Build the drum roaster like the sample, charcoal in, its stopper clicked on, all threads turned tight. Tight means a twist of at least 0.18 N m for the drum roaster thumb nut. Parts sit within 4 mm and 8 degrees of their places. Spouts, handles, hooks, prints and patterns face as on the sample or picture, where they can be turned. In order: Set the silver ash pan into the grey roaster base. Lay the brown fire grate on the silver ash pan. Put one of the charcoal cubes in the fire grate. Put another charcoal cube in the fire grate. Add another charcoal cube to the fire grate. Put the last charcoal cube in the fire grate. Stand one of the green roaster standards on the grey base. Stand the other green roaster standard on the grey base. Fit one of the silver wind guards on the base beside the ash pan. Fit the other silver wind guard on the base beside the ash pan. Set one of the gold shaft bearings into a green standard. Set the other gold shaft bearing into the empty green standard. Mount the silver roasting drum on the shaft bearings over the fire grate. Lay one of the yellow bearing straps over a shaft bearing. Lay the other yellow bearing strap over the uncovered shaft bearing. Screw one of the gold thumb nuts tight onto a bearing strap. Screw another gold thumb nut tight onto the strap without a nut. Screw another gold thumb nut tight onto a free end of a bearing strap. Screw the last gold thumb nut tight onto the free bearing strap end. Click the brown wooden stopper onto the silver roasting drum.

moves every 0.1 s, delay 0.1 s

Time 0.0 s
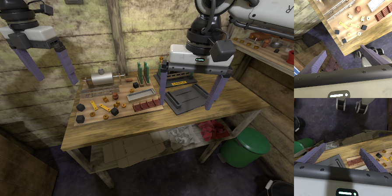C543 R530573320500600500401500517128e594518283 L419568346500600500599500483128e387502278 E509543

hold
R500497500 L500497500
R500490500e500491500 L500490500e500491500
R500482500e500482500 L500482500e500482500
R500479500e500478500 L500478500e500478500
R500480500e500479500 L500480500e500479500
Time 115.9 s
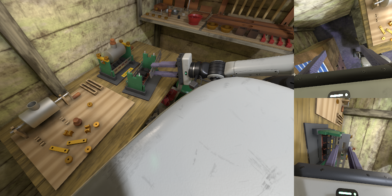C550 R509595375413525543478403511034e617538304 L360565231500600500570500572128e398499166 E454550

R492525506506503512500e480516534
R489524506506504510500e465500553
R489521506505504507500e456494558
R488519506503503504500
R486513506501502502500
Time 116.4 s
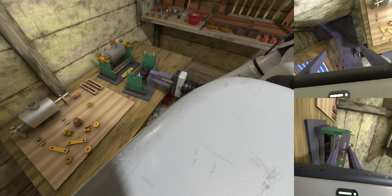C550 R505608378413502550498400501034e603543326 L360565231500600500570500572128e398499166 E454550

R486509506e477506517
R489506504e486506510
R495503501e494503504
Re499500501
hold
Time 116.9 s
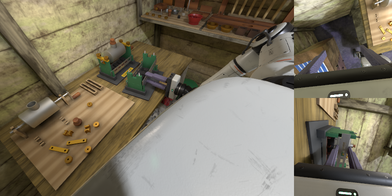C550 R500612381414501551499400500034e592545335 L360565231500600500570500572128e398499166 E454550

R500499500501499501500
hold
R499500500500499500500
hold
R499499499
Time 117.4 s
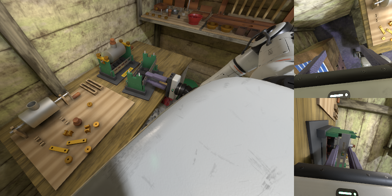C550 R500612381414500551500400500034e591545336 L360565231500600500570500572128e398499166 E454550

R499500499
R498502500500501500500e499502500
R497504500500502500500e497505501
R498505500500502500500
R499503500500502499500
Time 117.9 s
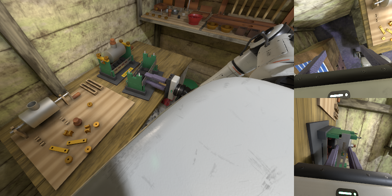C550 R499613380415500553500400501034e591546336 L360565231500600500570500572128e398499166 E454550

hold
hold
hold
hold
R500500500501500501500
hold
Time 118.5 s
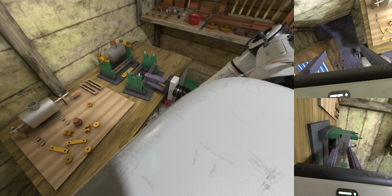C550 R499614381416501554499400501034e590547336 L360565231500600500570500572128e398499166 E454550

R500501501
R500503501e499504500
R500504500e499505500
R500505499e497506501
R500505500e496504502
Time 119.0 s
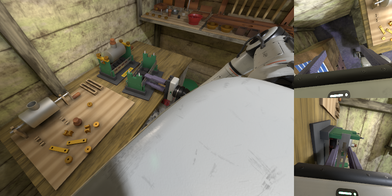C550 R499615381416500554500400500034e589548337 L360565231500600500570500572128e398499166 E454550

R500507500e499504500
R500508500
R500509500
R500510500
R500500501500500500500
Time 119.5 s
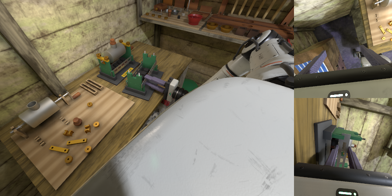C550 R499617381416498554500400495034e588550338 L360565231500600500570500572128e398499167 E454550

R500498501
hold
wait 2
R500500500500500500500
hold
R500500500500501500500
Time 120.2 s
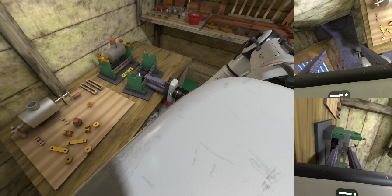C550 R499616381416498554499400496034e588550337 L360565231500600500570500572128e398499166 E454550

hold
R500501500499501500500
R500501500498500500500
R500502500497500501500e504502497
R500501500
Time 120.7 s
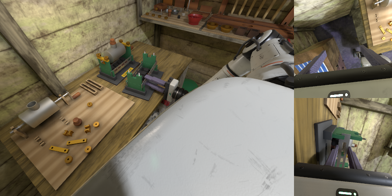C550 R499617381416499554499400498034e588550337 L360565231500600500570500572128e398499166 E454550

hold
hold
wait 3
R500500500500500500500
R500503500499500500500
R500505500
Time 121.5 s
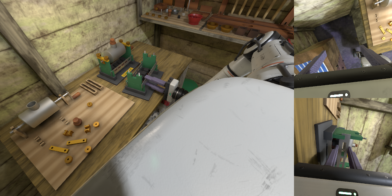C550 R499617381416499554500400499034e589551336 L360565231500600500570500572128e398499166 E454550

R500506499499500500500
R500506499
R500505500
R500505500
R500505500
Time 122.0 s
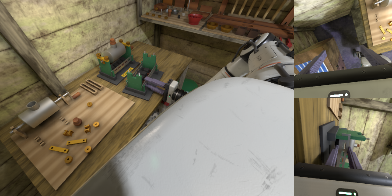C550 R499620381416500554500400501034e587552337 L360565231500600500570500572128e398499166 E454550

R500504500
R500502500
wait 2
R500500500500500500510
R500500500499500500508
hold
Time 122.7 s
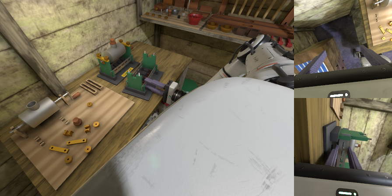C550 R499622381416500554500400501034e586553338 L360565231500600500570500572128e398499166 E454550

R500501500500500500500
hold
R500500500
R503499498
R510499493
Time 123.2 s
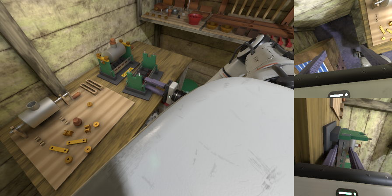C550 R499622381416501554500400501042e586553338 L360565231500600500570500572128e398499166 E454550

R515497488498499498500
R513489485496497493500
R508480483494496489500
R504475481493495487500
R502473481492494486500e536465462
